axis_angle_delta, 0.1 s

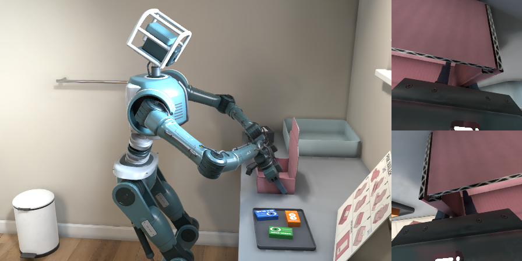R 570 -112 824, 56 1 -83, 0 100 1, 28. L 567 112 827, 58 1 -82, 0 100 1, 28. Base. Camera 389 -1756 1599, -10 95 -31, 99 11 0

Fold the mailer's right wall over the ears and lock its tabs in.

right position: 0.2 -0.1 0.0; rotation: 0.30 -0.85 0.44 0.6; gripper: 2.9
left position: 0.1 0.0 0.0; rotation: 0.13 -0.89 0.44 0.5; gripper: 2.8
base: 0.0 0.0 0.0
